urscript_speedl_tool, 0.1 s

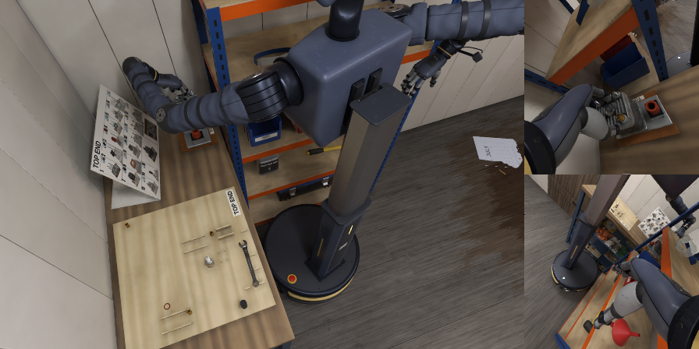R 570 894 963, 0 100 0, -88 0 -47, 96, tips 15 -12 123, 21 106 124, 4 106 125, -13 107 122, -28 104 102. L -374 932 981, 0 100 0, -88 0 -48, 30, tips 15 -24 125, 24 -69 125, 6 -69 126, -10 -41 66, -21 -39 60. Base. Camera 1135, -3 83 55, 100 4 0

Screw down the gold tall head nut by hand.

speedl(in_tool([0.000, 0.000, 0.000, 0.00, 0.00, 0.00]), a=5) # right
rq_move(0) # right
set_thumb([0.000, 0.000, 0.000]) # right
set_index([0.000, 0.000, 0.000]) # right
set_middle([0.000, 0.000, 0.000]) # right
set_ring([0.000, 0.000, 0.000]) # right
set_little([0.000, 0.000, 0.000]) # right
speedl(in_tool([-0.001, 0.000, 0.050, 0.00, 0.00, 0.00]), a=5) # left
rq_move(175) # left
set_thumb([0.000, 0.000, 0.000]) # left
set_index([0.000, 0.000, 0.000]) # left
set_middle([0.000, 0.000, 0.000]) # left
set_ring([0.000, 0.000, 0.000]) # left
set_little([0.000, 0.000, 0.000]) # left
set_base([0.000, 0.000, 0.00])
